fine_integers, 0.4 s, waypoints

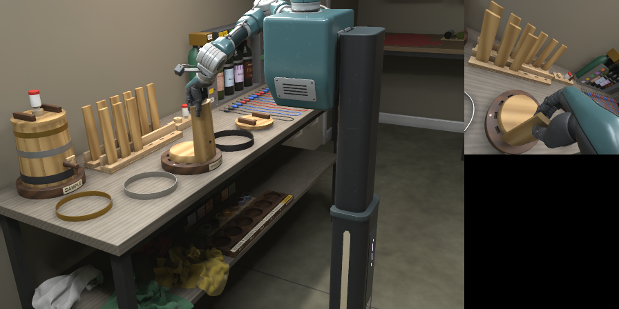R 486 -126 211, 2 -1 -100, 86 -51 2, 8, tips 15 35 125, 24 59 125, 6 57 126, -10 43 56, -22 42 51. Base. Camera -405 1152 676, 47 -80 -37, -87 -49 -4
48583,-12594,21097,27162,15426,254,774,1504,3520,12492,2367,5852,12529,630,5735,12566,-979,4258,5579,-2210,4161,5066,0,0,0

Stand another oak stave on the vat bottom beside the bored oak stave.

48682,-12597,22700,27101,15337,224,1945,1492,2759,12504,2309,6579,12539,626,6463,12575,-979,4158,5779,-2163,4123,5156,3,-1,0
